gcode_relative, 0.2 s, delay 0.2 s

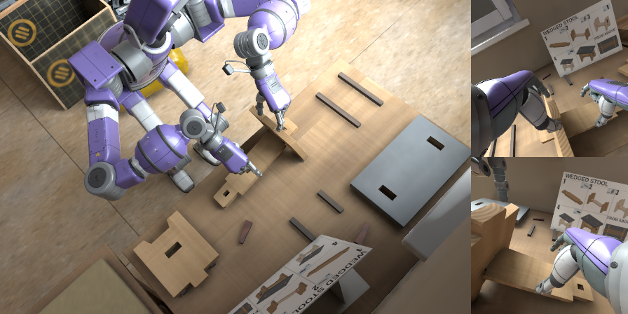R 556 -44 101, 10 39 -92, 98 -18 4, 56, tips 14 -2 124, 15 94 126, 6 44 65, -10 42 57. L 552 53 219, 0 -18 -98, -100 3 0, 40, tips 15 -9 125, 15 -82 126, 6 -45 64, -10 -42 57. Base. Camera 1064 -391 1332, -40 24 -89, 69 72 -12

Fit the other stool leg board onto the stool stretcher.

T1 G91 G1 X17.7 Y-50.7 Z2.4 A0.2 B-1.7 C-13.1 S59.7
T1 M100 (middle) 0.0 -0.3 1.8
T1 M100 (ring) 0.0 -0.7 2.7
T2 G91 G1 X-0.5 Y-21.0 Z-16.6 A3.4 B-0.1 C0.4 S63.3
T2 M100 (thumb) 0.0 1.1 0.1
T2 M100 (index) 0.0 -1.4 0.1
T2 M100 (middle) 0.0 0.6 3.2
T2 M100 (ring) 0.0 -0.3 1.5
